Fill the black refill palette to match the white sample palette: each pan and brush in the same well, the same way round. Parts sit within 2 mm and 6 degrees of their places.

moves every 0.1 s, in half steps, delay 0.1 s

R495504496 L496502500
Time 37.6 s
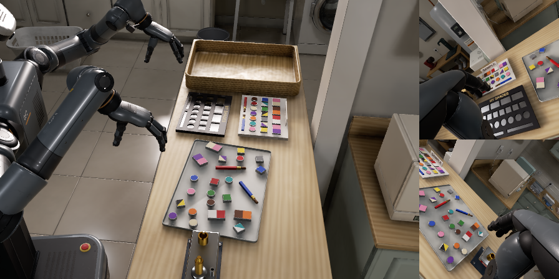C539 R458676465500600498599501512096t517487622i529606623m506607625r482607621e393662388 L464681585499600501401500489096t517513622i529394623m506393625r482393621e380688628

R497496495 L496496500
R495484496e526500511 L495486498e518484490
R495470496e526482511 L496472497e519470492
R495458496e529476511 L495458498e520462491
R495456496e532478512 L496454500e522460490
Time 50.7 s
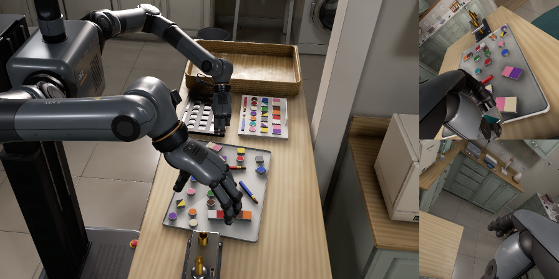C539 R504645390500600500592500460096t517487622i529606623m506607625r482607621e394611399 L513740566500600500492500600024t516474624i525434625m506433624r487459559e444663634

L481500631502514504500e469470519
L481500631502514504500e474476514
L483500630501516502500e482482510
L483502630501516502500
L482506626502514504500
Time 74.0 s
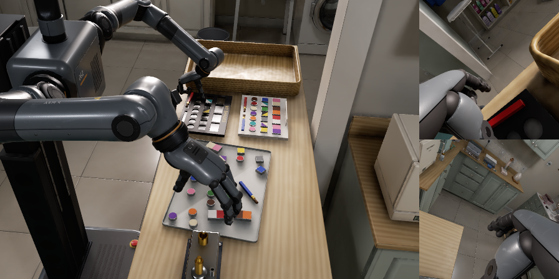C539 R504645389500600500592500460096t517487622i529606623m506607625r482607621e394611399 L484747629499600495598500482069t517512622i529395624m506457578r487460567e435654639

L501498497504500498500t500488502i500506501
L500494491508502498500t500484500i499511501
L500492491509504500500t500486497i499514499
L499496494504502500500t500489492i499512495
L501514497t500488485i499512488
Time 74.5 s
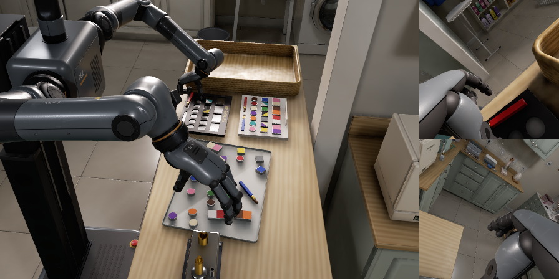C539 R504645390500600500592500460096t517487622i529606623m506607625r482607621e394611399 L484746628500600499598500481049t517497623i528407625m506456575r487460567e435654639

L500534500t500489488i499512486
L500540500t500490492i499510490
L500532500t500490497i499510495
L500520500t500494499i499509499
L498512501i500506500
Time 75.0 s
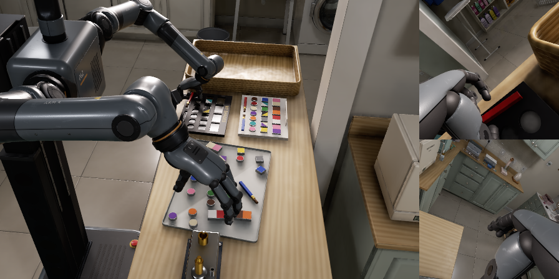C539 R504645390500600500592500460096t517487622i529606623m506607625r482607621e394611399 L484754627500600499598500481023t517480608i526426609m506456575r487460567e437658638

L498506501i500503500
L500502500
Lt500498500i500504500
Lt500497500i500505500
Lt500496500i500505500
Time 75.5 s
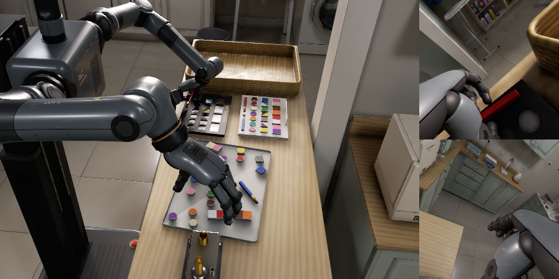C539 R504645389500600500592500460096t517487622i529606623m506607625r482607621e394611399 L484755627500600499598500480015t518477608i526433609m506456575r487460567e437659638

Lt500496500i500505500
Li500505500
Lt500497500i500505500
Lt500497500i500505500
Lt500497500i500505500
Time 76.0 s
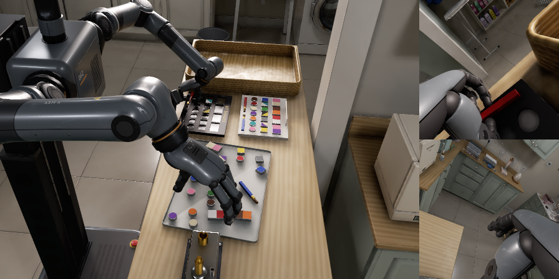C539 R504645389500600500592500460096t517487622i529606623m506607625r482607621e394611399 L484755627501600499598499480006t518471608i525441609m506456575r487460567e437659638

Lt500497500i500505500
Lt500501500i500501500
Lt500499499i500501499m500500499r500500499
Lt501496498i500503497m500500497r500500497
Li500503498
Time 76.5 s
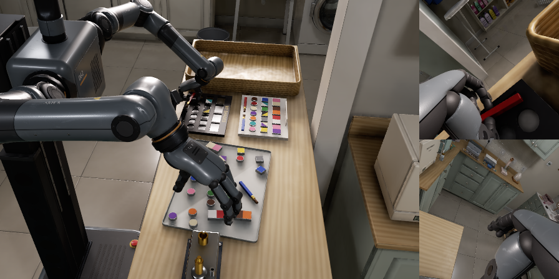C539 R504645389500600500592500460096t517487622i529606623m506607625r482607621e394611399 L484755627501600499598499480003t517470608i525445609m506456575r487460566e437659638

Lt500495499i499504499m500500497r500500497
Li500504499m500500497r500500497
Lt500495499m500500497r500500497
Li500504498m500500497r500500497
Lm500500497r500500497
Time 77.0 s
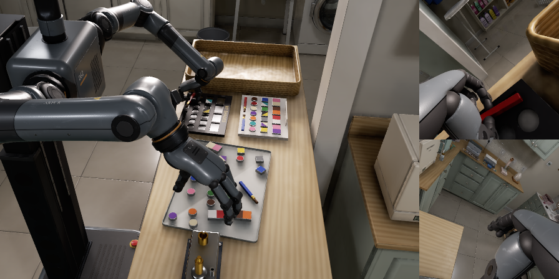C539 R504645389500600500592500460096t517487622i529606623m506607625r482607621e394611399 L484755627500600499598499481001t517468607i525446609m506456570r487460562e437659638

hold
Lm500500497r500499498
L500496500
L500490500
L498484501m500499498r500499499
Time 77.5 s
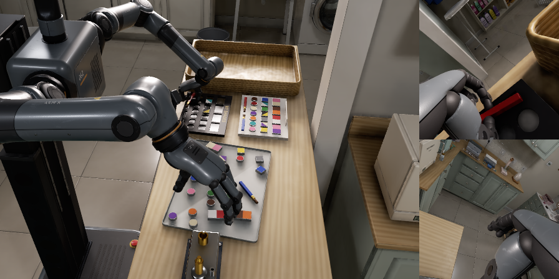C539 R504645389500600500592500460096t517487622i529606623m506607625r482607621e394611399 L484755627500600499598499481001t517468607i525446609m506456566r487459558e437659638

L500480500i500505498
L500474500
L500472500
L500484500
L500496500
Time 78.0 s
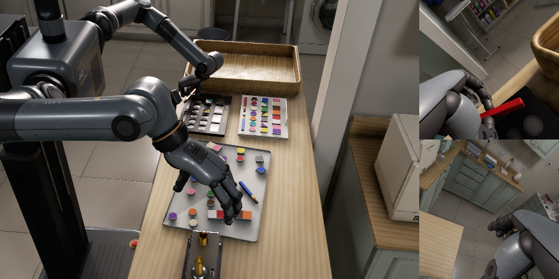C539 R504645389500600500592500460096t517487622i529606623m506607625r482607621e394611399 L484749627501600499598499480001t516468607i525446609m506455564r487458557e435655639

hold
hold
L502478492
L508456477
L523456442
L536468407
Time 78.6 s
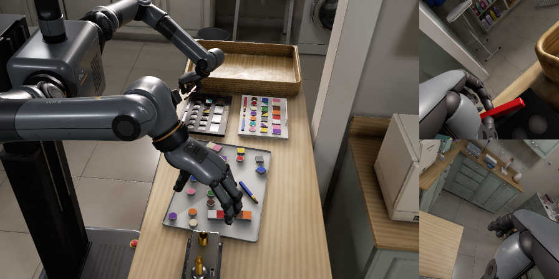C539 R504645390500600500592500460096t517487622i529606623m506607625r482607621e394611399 L485744625501600499598499481001t516468607i525446609m506455564r487458557e435653639

L545484391t502495498r500499499e559530470
L548496387e564536463
L545500386
L543500387e569530446
L543500387500500500500e579508436
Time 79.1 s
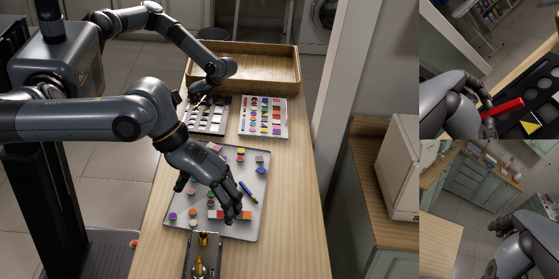C539 R504646389500600500592500460096t517487622i529606623m506607625r482607621e394611399 L496740597500600500598500480001t517468607i525446609m506455564r486457556e450662631

L545500386e574506432
L546498388e561524428
L543498387
L543500387
L543500387
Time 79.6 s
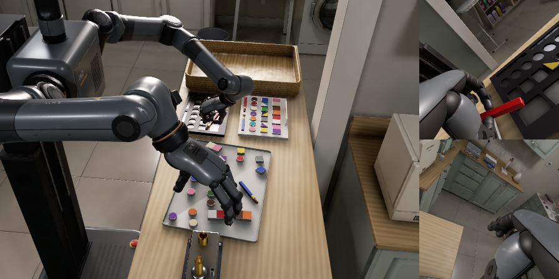C539 R504645389500600500592500460096t517487622i529606623m506607625r482607621e394611399 L509739566500600500598500480001t517468607i525446609m506455564r486457556e468667611

L543500387
L544504389500500500500
L542516393
L537532402
L527552428
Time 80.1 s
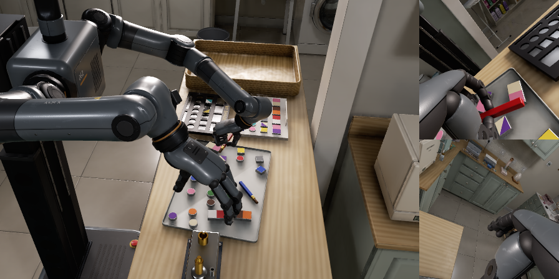C539 R504645389500600500592500460096t517487622i529606623m506607625r482607621e394611399 L521741535499600501598501480001t517468607i525446609m506455564r486457556e479671579

L516566459t503495499i500506497
L507560485
L504540498
L502528504
L499520503t501496498i499504497
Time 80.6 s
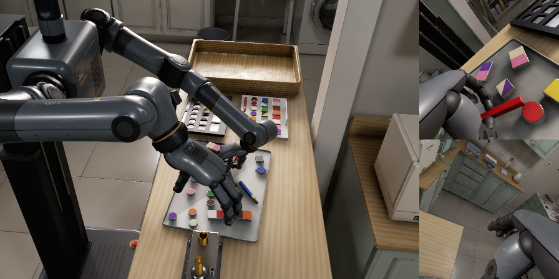C539 R504645389500600500592500460096t517487622i529606623m506607625r482607621e394611399 L525754524500600500598501480001t518468608i525447609m506455564r486457556e476674551

L497516504t500499500i500502499
L499514503t500501501i500500501e495504491
Lt500502501i500499501e496502489
Li500498500
Lt500503500i500497499
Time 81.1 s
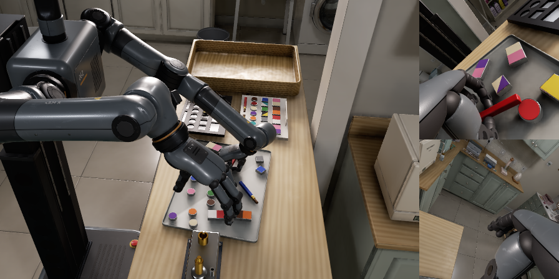C539 R504645389500600500592500460096t517487622i529606623m506607625r482607621e394611399 L525757524500600500598500480002t517469608i525445610m506455564r486457556e474674547

Lt500505500i500493500m500500501r500500501
Lt500505500i501491500m500501505r500501505
Lt500501500m500502507r500503506
Lt500498500i500497500m500501507r500502507
Lt500497500m500500506r500501505
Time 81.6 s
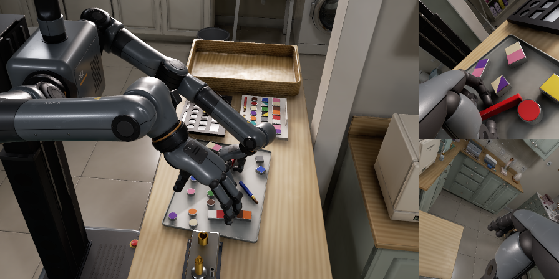C539 R504645389500600500592500460096t517487622i529606623m506607625r482607621e394611399 L525757525500600500598500480012t517475608i525436609m506456568r487458560e474674547

Lt500498500r500500504
L500498500
L502490499m500500501e509498520
L504476498r500500501e516496546
L503448501e525490575
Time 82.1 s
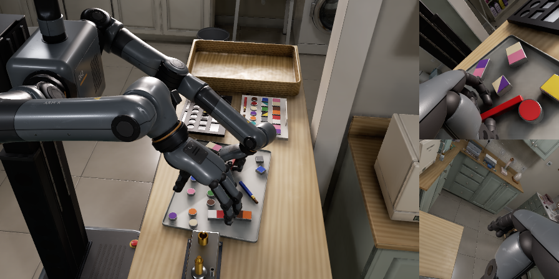C539 R504645389500600500592500460096t517487622i529606623m506607625r482607621e394611399 L525756524500600500598500480009t517472608i526436609m506457574r487460566e475674548

L501422502
L499440503
L499476503
hold
L501500497
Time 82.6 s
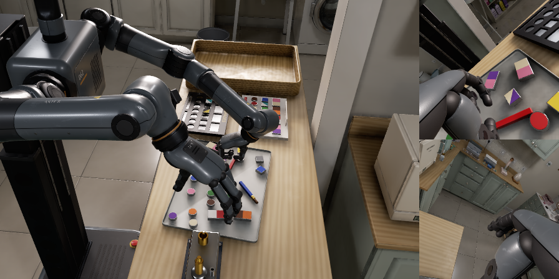C539 R504645390500600500592500460096t517487622i529606623m506607625r482607621e394611399 L525744525501600500598500480009t517471608i526436609m506457574r487460567e480671563

hold
hold
Lt500502503i500496505m500500504
Lt499512511i501485513m500495520
Lt499528515i502469515m500474541
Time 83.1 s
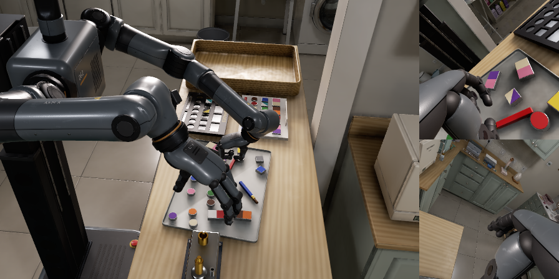C539 R504645390500600500592500460096t517487622i529606623m506607625r482607621e394611399 L525744524500600500598500480009t517472608i526435610m506457575r487460567e480671563

Lt500534511i503465508m500450544
Lt501527504i502477501m500443528
Lt501515499m500465509
Lt500507499i500497499m500481500
hold
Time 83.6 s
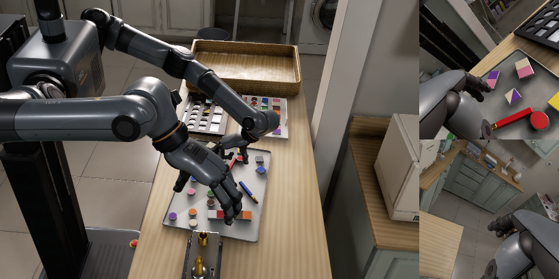C539 R504645389500600500592500460096t517487622i529606623m506607625r482607621e394611399 L525744524500600500598500480095t517510623i529396624m506400625r487460567e480671563

hold
L503494505t500495502i499508501m500505500
L505492509t500489502i499514501m500512500
L504500507t500486502i499514501
L501512502i499512500m500511500
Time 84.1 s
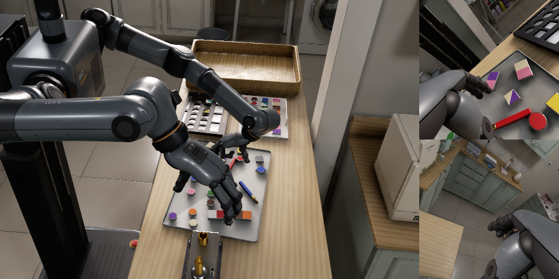C539 R504645389500600500592500460096t517487622i529606623m506607625r482607621e394611399 L526743525500600500598500480091t517509623i528403625m506399625r487460567e480671563

L500512500i499512500m500511500
Li499511500m500512500
Lt500497498i499511500m500512500
Lt500493499i499512500m500512500
Lt500491500i499512500m500513500
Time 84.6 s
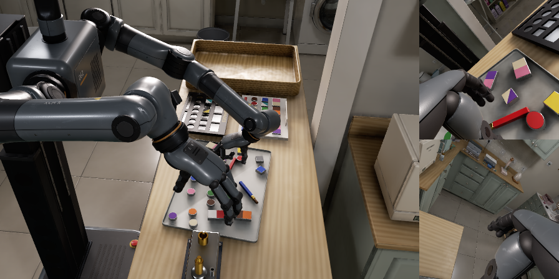C539 R504645389500600500592500460096t517487622i529606623m506607625r482607621e394611399 L526744525500600500598500480061t517497624i526422625m506417625r487460567e479671562

Lt500489500i499506500m500513500
Lt500489500i499506500m500506500
Lt500490500m500506500
Lt500489500
Lt500498499m500502499
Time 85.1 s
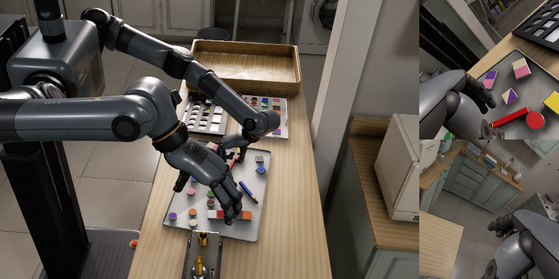C539 R504645389500600500592500460096t517487622i529606623m506607625r482607621e394611399 L526744525500600500598500480032t517481624i525434625m506432625r487460567e479671562

Lt500496499i500503499m500504499r500500499
Lt500497500i500500499m500501500r500501500
L497500499500514500500t500496500i500499500r500501500
L496502497499532498500t500496500m500499500r500500501
L496502497499530498500i500501500m500501499r500499500
